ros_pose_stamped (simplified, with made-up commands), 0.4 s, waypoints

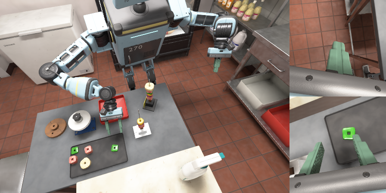R 550 -333 112, 69 -15 -71, -22 -98 -1, 54. L 465 317 231, 46 -21 -86, -43 -90 -1, 0. Base. Camera 887 -255 824, -56 17 -81, 36 93 -5
right_pose: {position: {x: 0.5495, y: -0.3335, z: 0.1123}, orientation: {x: 0.919, y: -0.103, z: 0.379, w: 0.037}}
right_gripper: {position: 0.0543}
left_pose: {position: {x: 0.4647, y: 0.3172, z: 0.2305}, orientation: {x: 0.941, y: -0.212, z: 0.257, w: 0.055}}
left_gripper: {position: 0.0000}
base: {forward: 0.0000, left: 0.0000, turn_left: 0.000}

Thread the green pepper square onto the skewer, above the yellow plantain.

right_pose: {position: {x: 0.5935, y: -0.3689, z: 0.0662}, orientation: {x: 0.911, y: -0.160, z: 0.376, w: 0.060}}
left_pose: {position: {x: 0.4651, y: 0.3174, z: 0.2308}, orientation: {x: 0.941, y: -0.212, z: 0.257, w: 0.055}}
left_gripper: {position: 0.0004}
base: {forward: 0.0000, left: -0.0001, turn_left: 0.000}
